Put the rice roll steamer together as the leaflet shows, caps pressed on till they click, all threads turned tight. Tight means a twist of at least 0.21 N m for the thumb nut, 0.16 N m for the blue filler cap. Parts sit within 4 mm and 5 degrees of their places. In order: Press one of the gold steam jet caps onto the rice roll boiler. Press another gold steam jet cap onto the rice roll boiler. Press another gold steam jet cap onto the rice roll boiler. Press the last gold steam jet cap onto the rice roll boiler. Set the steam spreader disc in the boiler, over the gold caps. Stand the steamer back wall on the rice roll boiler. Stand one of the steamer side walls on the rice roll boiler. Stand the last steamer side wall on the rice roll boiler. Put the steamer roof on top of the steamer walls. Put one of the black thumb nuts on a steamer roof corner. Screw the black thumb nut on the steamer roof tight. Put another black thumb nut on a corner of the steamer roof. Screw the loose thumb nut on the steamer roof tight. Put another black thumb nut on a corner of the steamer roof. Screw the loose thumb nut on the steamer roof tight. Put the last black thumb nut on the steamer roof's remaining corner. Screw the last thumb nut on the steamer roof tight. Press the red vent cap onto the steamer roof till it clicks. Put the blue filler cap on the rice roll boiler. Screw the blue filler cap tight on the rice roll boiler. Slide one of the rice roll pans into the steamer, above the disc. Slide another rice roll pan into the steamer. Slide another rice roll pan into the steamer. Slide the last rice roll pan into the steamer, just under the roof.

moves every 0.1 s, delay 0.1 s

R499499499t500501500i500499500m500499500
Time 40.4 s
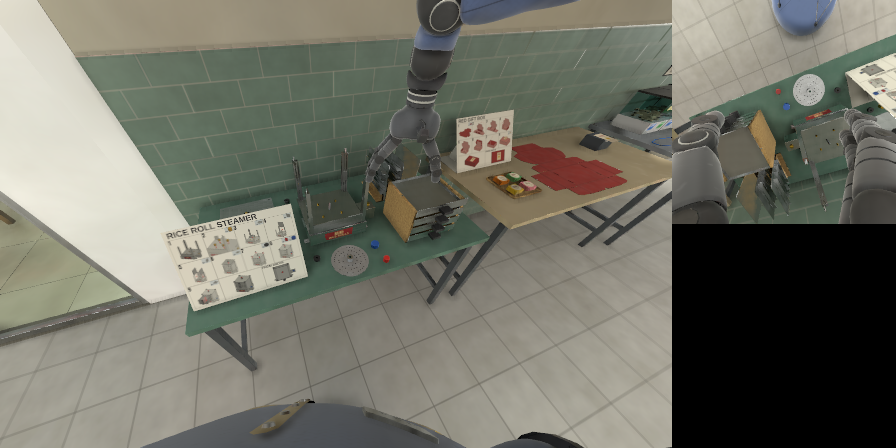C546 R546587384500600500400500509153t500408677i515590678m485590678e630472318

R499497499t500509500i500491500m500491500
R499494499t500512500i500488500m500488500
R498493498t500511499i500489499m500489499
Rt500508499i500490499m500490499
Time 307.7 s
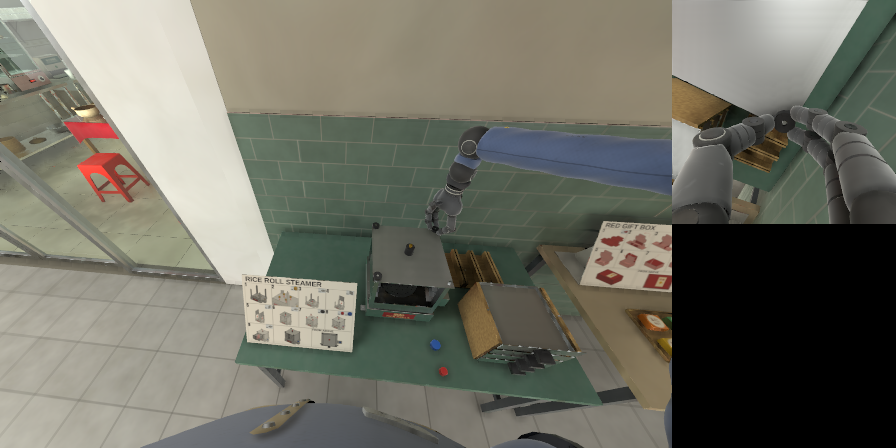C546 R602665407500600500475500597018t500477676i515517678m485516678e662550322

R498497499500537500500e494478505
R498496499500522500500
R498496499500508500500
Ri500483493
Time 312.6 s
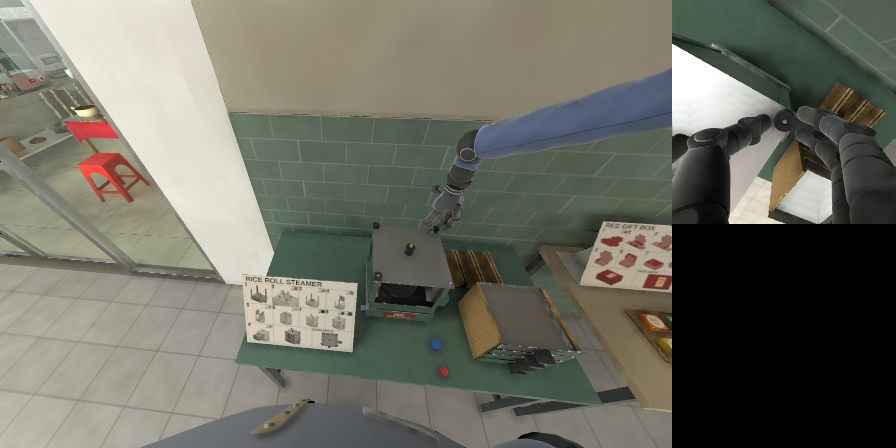C546 R602665406500600499593500537031t500473676i515526678m485526678e646513329

Rt500501500i500495500m500495500
Rt500499500i500495500m500495500
Ri500495500m500495500
Ri500500499m500495500
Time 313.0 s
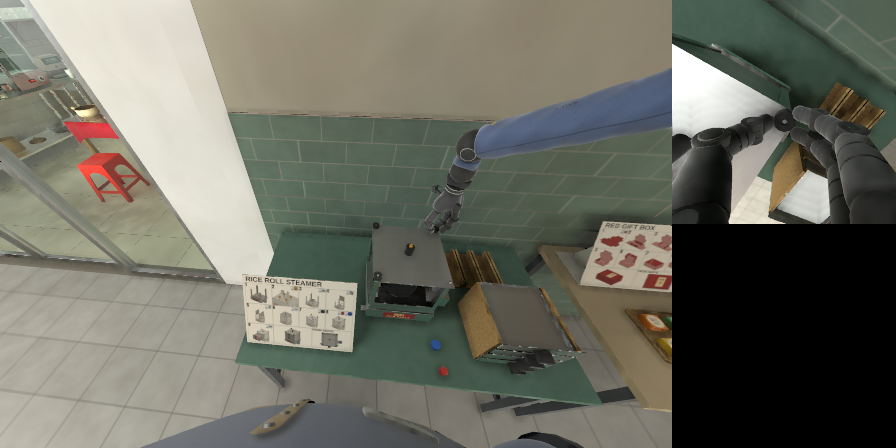C546 R602665406500600499593500537023t500475676i515520678m485519678e646513330

Ri500500499m500495500
Rm500495500
Rt500507498i500494498m500495498
Rt500515495i500487496m500489495
hold
R498498499501506500500t500515494i500487495m500488494e506512499
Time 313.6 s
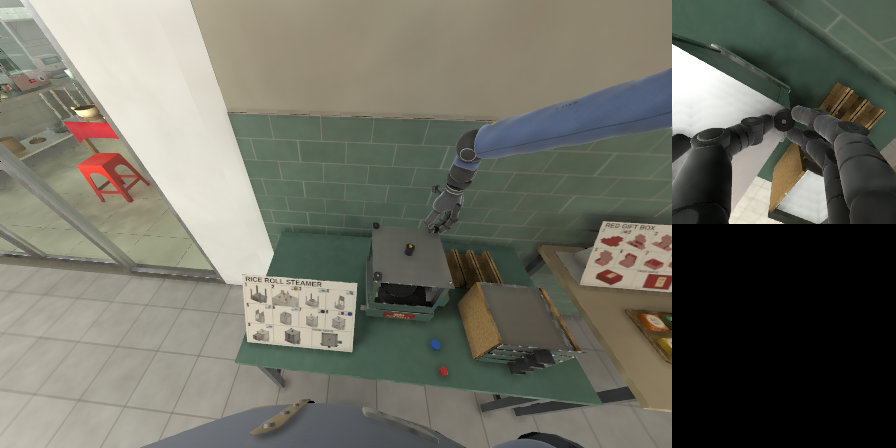C546 R602665406500600499593500537018t500476676i515518678m485514678e646513329

R498498500501523500500t500518493i500485494m500486494e520534494
R498498500500540500500t500521491i500482493m500483492e529552490
R499498500500548500500t500523490i500480492m500481491e523547492
R499498500500550500500t500526488i500477490m500478490
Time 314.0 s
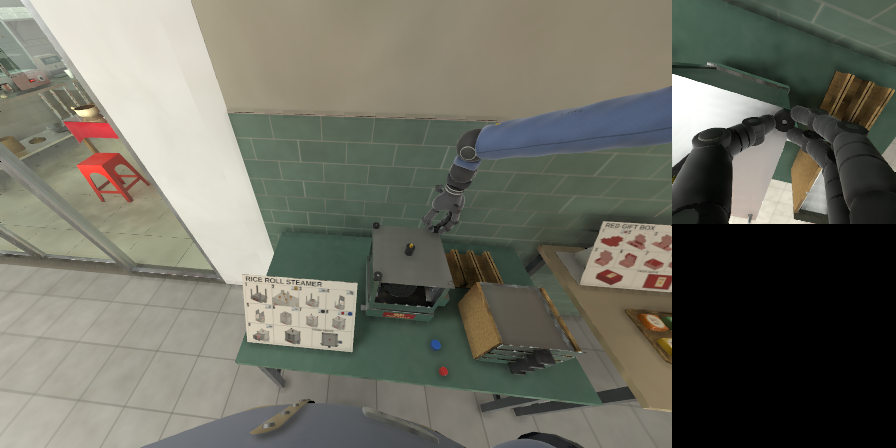C546 R602665406500600500600500507016t500477675i515518677m485514677e653524327

R499497500500550499500m500479490
R499497500500551499500
R500497500500552500500
R500497500500552500500e503513499
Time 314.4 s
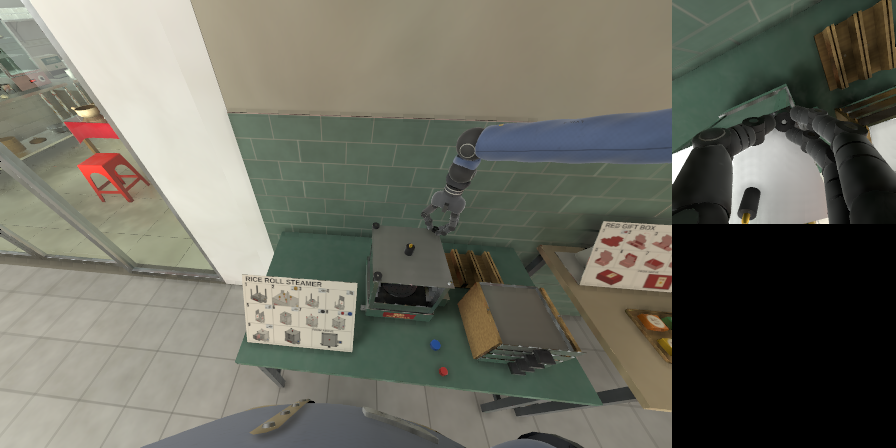C546 R602665406500600500579500439015t500477675i515517677m485513677e658533325

R501497499500551500500e500506501
R500497499500549499500
R500497499499547499500e500507501
R501497499499547500500
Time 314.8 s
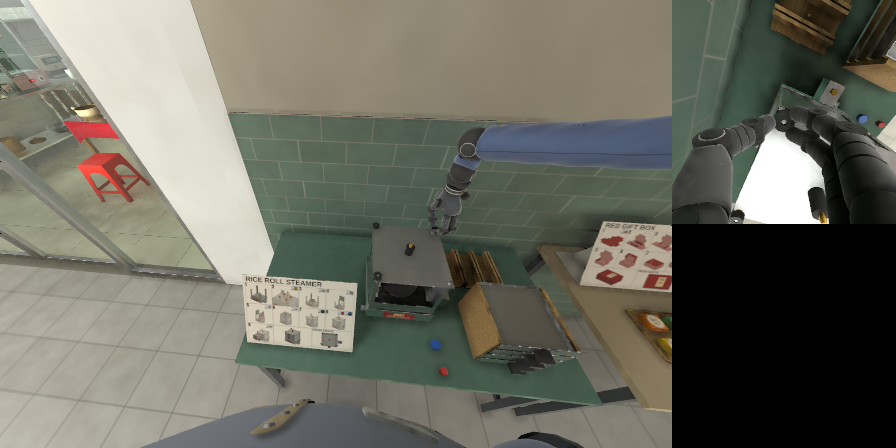C546 R601665407500600500518500402015t500477675i515517677m485513677e659537324

R501497498500549500500
R501497498500550500500e503513499
R501497498500550500500
R500497498499550499500
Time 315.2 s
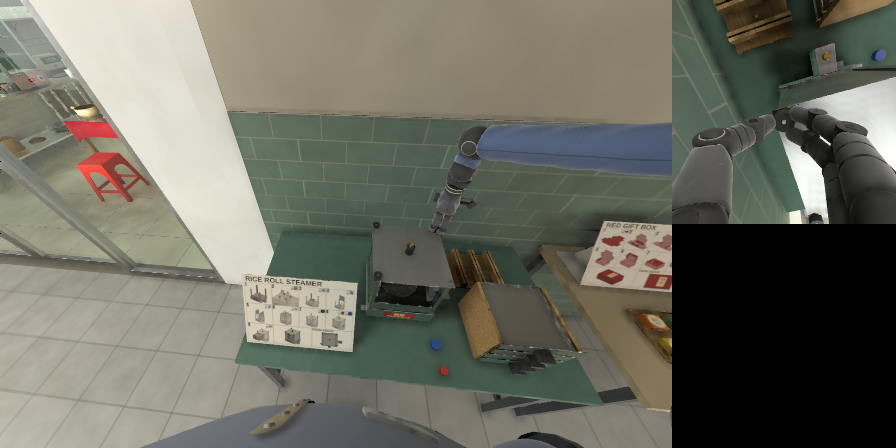C546 R602665407500600500450500413015t500477675i515517677m485513677e660541323

R500497497499550499500e501511500
R500497497499550500500e499505501
R500497497500545500500e499497501
R500497497500538500500e499496501
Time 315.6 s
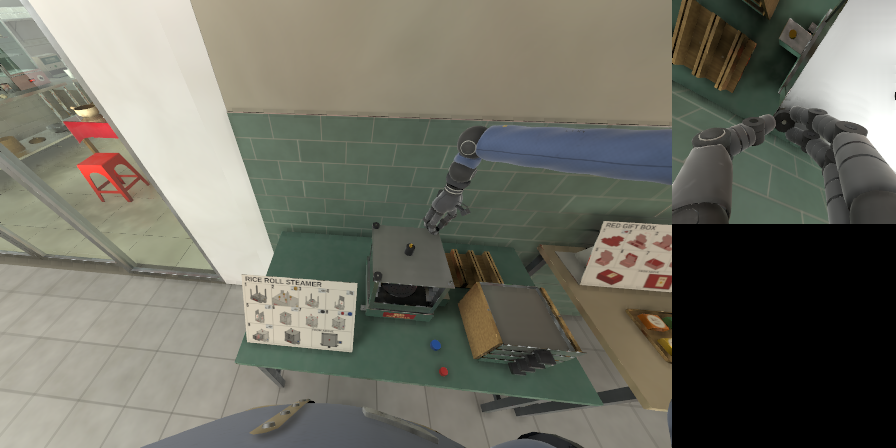C546 R602665407500600500405500468015t500477675i515517677m485513677e661544322

R499497497500531500500e498496502
R499497496499526500500e496492503
R499497497499524500500e496493503
R499497497500524500500
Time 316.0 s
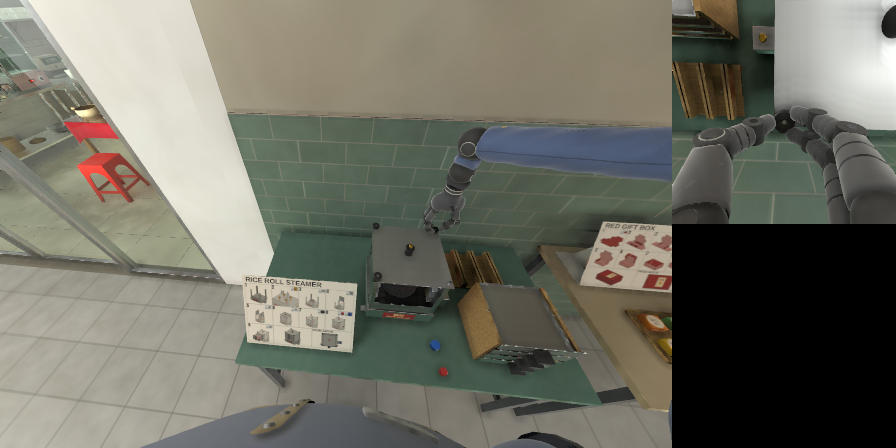C546 R602666407500600500401500515015t500477675i515517677m485513677e660541323

R499497496500524500500
R499497497500524500500
R498497497499524500500
R498497497499525500500
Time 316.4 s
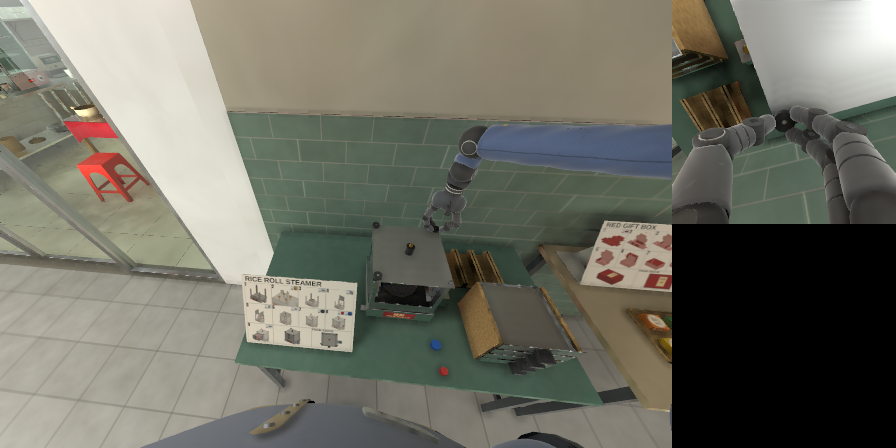C546 R602665407500600500412500548015t500478675i515517677m485514677e660542323

R498497497500525500500e498498502
R498497497500523500500
R498497497500517500500
R499497498500511500500
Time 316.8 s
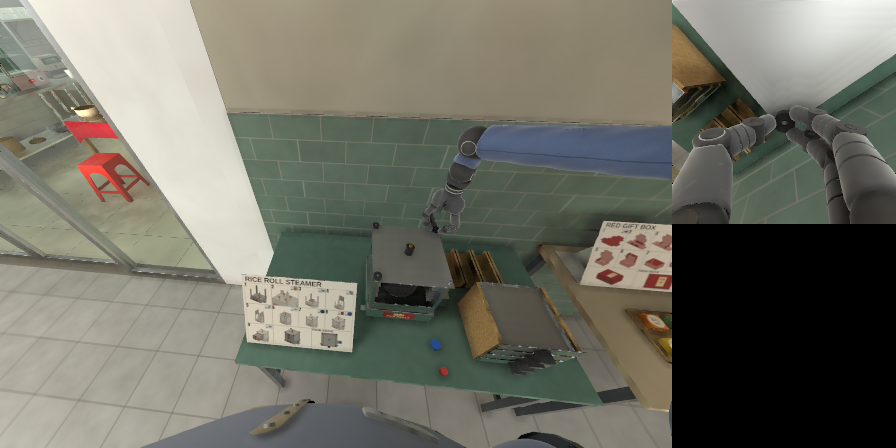C546 R602665406500600500433500574015t500478675i515516677m485515678e660542323

R499498499500499500500
hold
hold
hold
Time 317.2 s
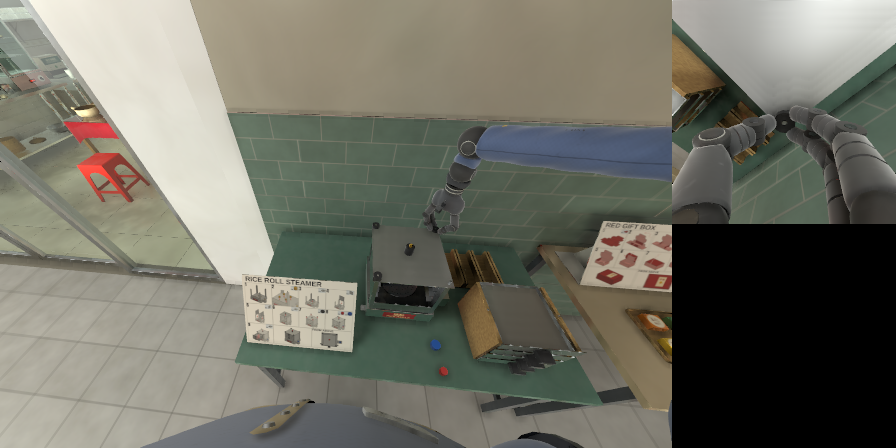C546 R602665407500600500436500576015t500478675i515516677m485515678e660543323

hold
Rt500521491i500483492m500482492
R499498499500500500500t500508497i500493497m500493497
Rt500499500i500501500m500501500
Rt500498500i500502500m500502500
Rt500497500i500503500m500503500
Rt500496500i500504500m500503500
Rm500503500
Rt500499500
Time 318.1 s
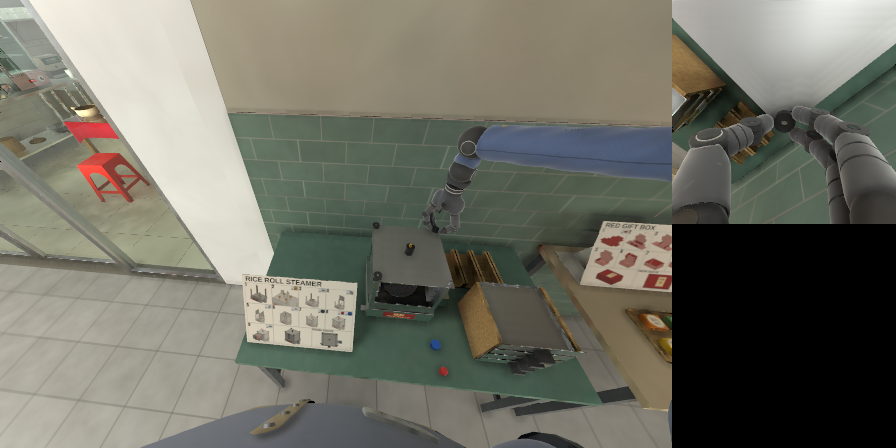C546 R602665407500600500436500576023t500474675i515520678m485519678e660543323

R499492499t500502500i500503500m500504500
R498485499t500502501i500504500m500506500e500489499
R498476498t500500501e498477499
R498470498e498475498
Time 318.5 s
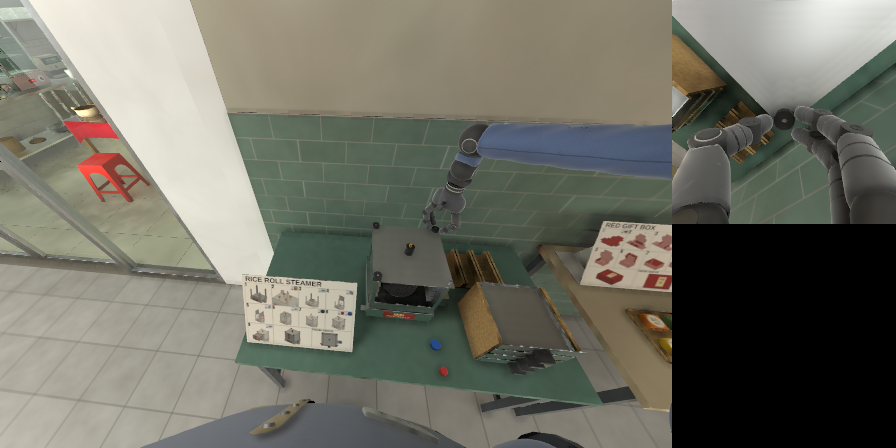C546 R602663407500600500436500577027t500474676i515524678m485523678e660541323

R498466499e499480497
R499465499500500500500t500499500e498478497
R500468499e496474498
R499472499e496476498
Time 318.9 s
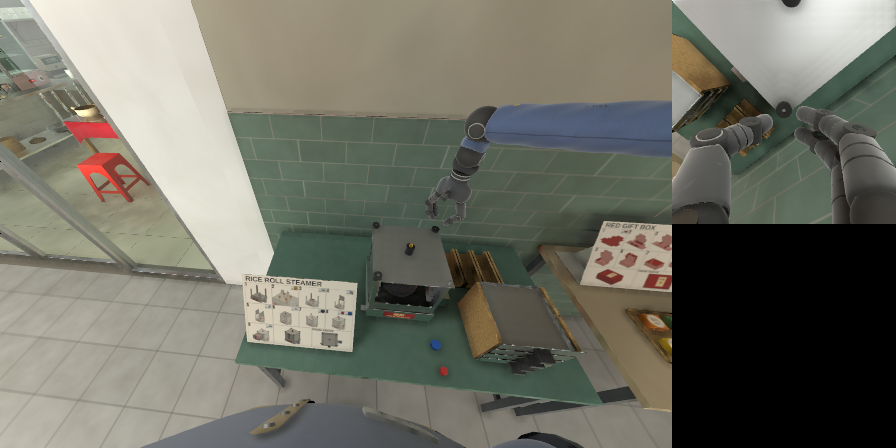C546 R602649407500600500436500577030t500473676i515526678m485526678e660530321

R498479499
R498485499
R499491499
hold
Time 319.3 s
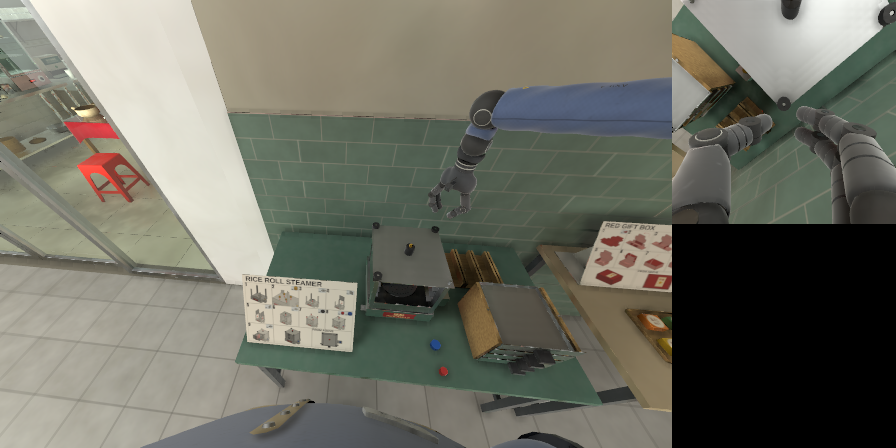C546 R602641407500600500436499576031t500473676i515526678m485526678e660522320

hold
hold
B499501499
B497507496
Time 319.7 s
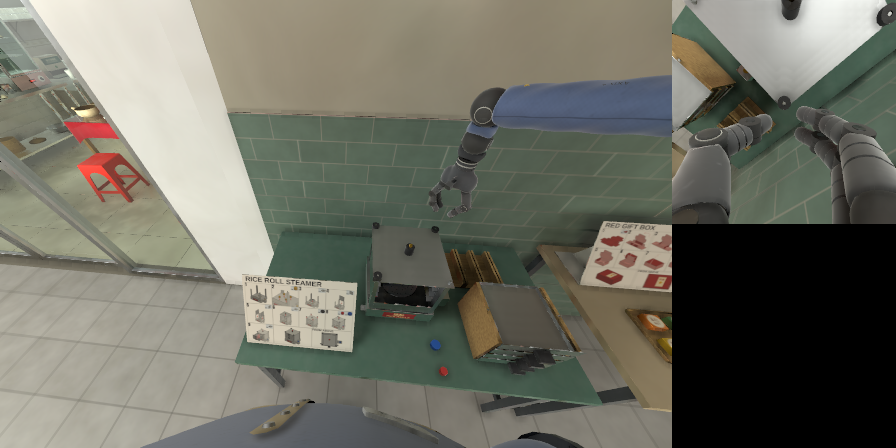C546 R602640407500600500436500577031t500473676i515526678m485526678e659522320

B493517492
B488527487
B484536482
B481545478
